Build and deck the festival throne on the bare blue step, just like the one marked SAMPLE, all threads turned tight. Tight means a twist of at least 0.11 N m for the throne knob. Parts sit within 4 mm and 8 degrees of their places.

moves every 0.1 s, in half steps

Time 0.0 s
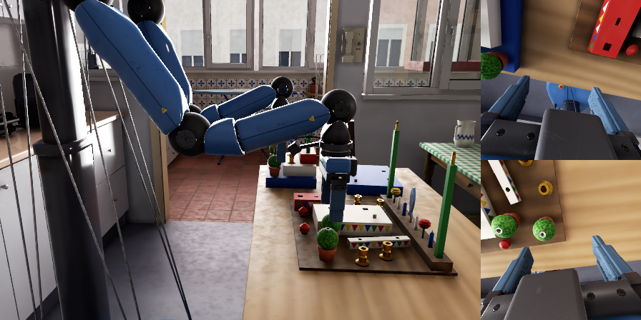C516 R551585451500600500497500400094e472541456 L532585564500600500497500400094e456551566

L500500500500500500460
R488504502 L497500504499496496460
R467510505 L494500509498488489460
R444520509 L491502515498480486500
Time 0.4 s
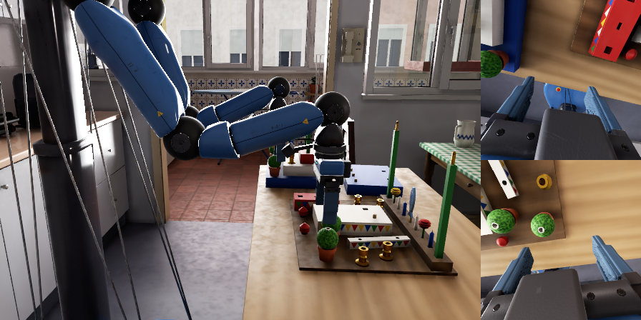C516 R546586452500600500497500400094e469543456 L531585565505600499503499400073e454552566

R425526512 L487502518497474481460
R417530513 L484504522495468479464
R417530513 L482504521495466481500
R427526510 L480504523494466487500
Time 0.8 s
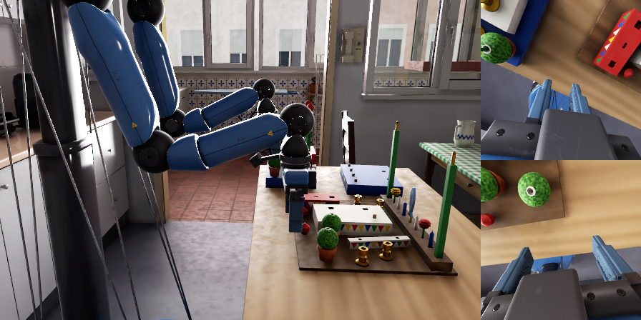C516 R530592454500600500497500400094e452551457 L528586569518598499524494403030e442555567

R444520509 L478506523493466493500
R467514505 L478508523494464497500
R489506502 L476506522494464501500
R500500500 L474506524493464503500
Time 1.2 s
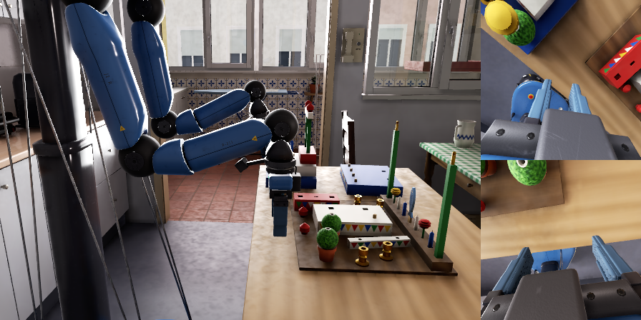C516 R522595455500600500497500400094e444554458 L522587575522598499552488415030e435556567

L472508522495464503500
L470506521498464502500
L470506521498462502500
L470506519498462502500
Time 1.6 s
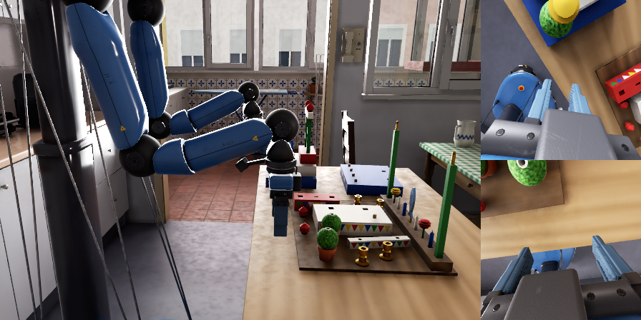C516 R522595455500600500497500400094e444554458 L516589580520598503574487434030e430556567

L470506519498464502500
L468506519498464500500
L470506519500462500500
L468506519500462500500
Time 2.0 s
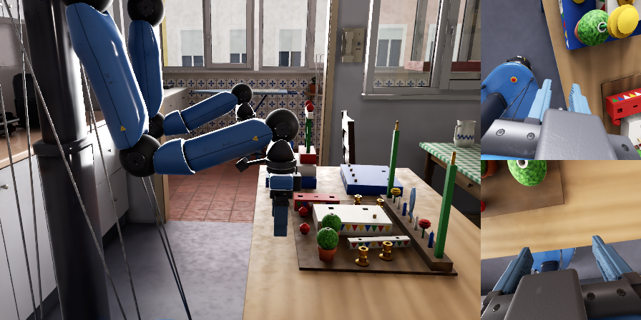C516 R522595455500600500497500400094e444554458 L510590584518598507588487455030e424556566

L469506517502464498500
L469506517502464498500
L469506515503462496500
L467506515503462496500
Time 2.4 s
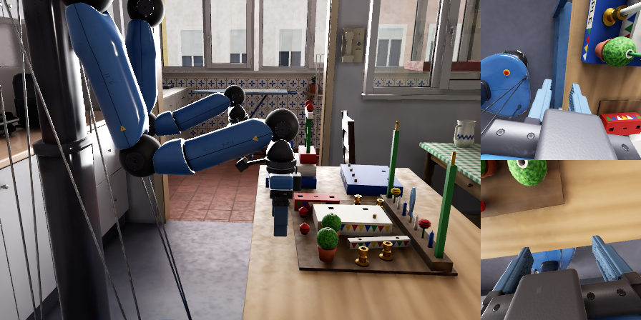C516 R522595455500600500497500400094e444554458 L502592588517598514598485486030e418556565

L467506515502464498500
L467506515504464499500
L467506515505464497500
L466506513505464497500
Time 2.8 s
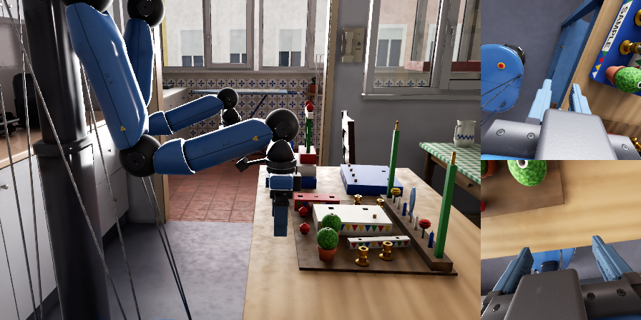C516 R522595455500600500497500400094e444554458 L496593591515597520598483510030e411555563

L466506513504462499500
L466506511504462499500
L464504510506464499500
L464504508506464499500
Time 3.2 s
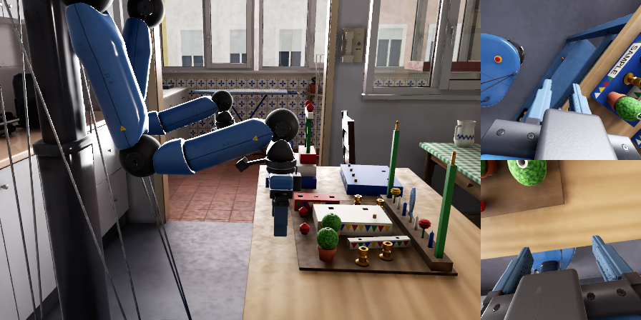C516 R522595455500600500497500400094e444554458 L487594593508596528590481540030e406554562

L464506508504464499500
L463506506504464499500
L463506506506464499500
L469504505506468501500
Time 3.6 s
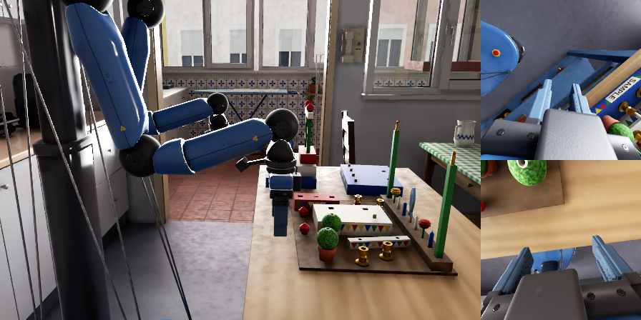C516 R522595455500600500497500400094e444554458 L480596595502595532577478560030e401553562

L473504502504474501500
L484502501502484500500
L494500501
L500500500500498500500
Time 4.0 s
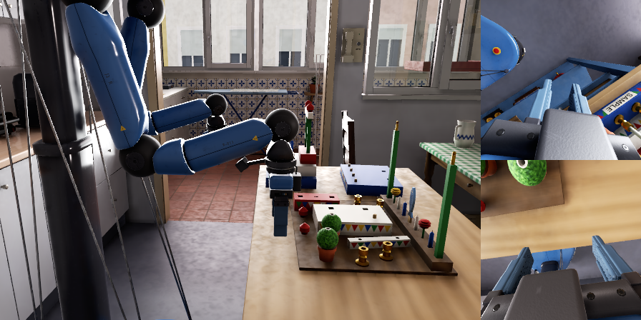C516 R522595455500600500497500400094e444554458 L476596595497594534568477569030e400552562

hold
hold
B500501498
B499503492
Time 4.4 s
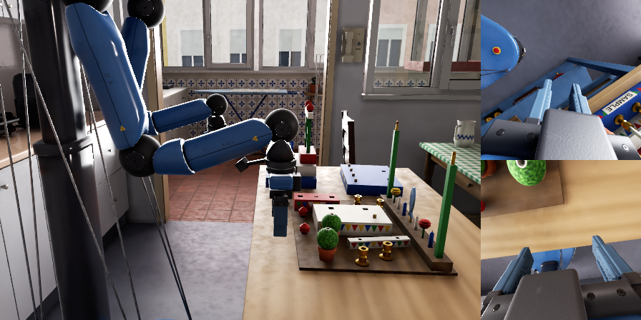C516 R522595455500600500496500400094e444554458 L476596595497594534568477569030e400552562

B499506484
B499509475
B498512468
L500500502 B497515461
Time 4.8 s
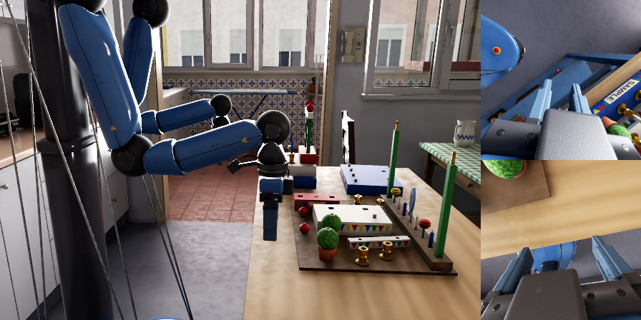C516 R516595449500600500488500401094e439554459 L482596593500594534574477563030e403552566

B497518454
B498520447
B498522441
B497523436
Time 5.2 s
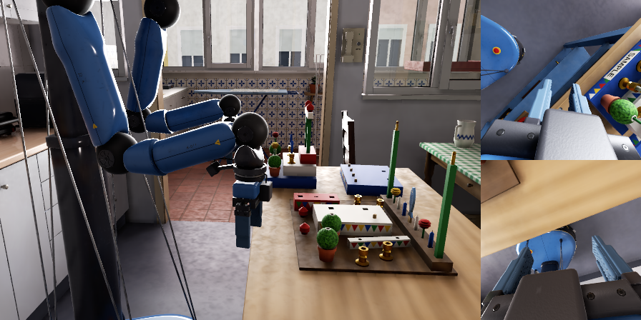C516 R503595441500600500471500404094e430554463 L494596588506594534584477550030e411552574

B497525431
B497527428
B497528425
B497529422
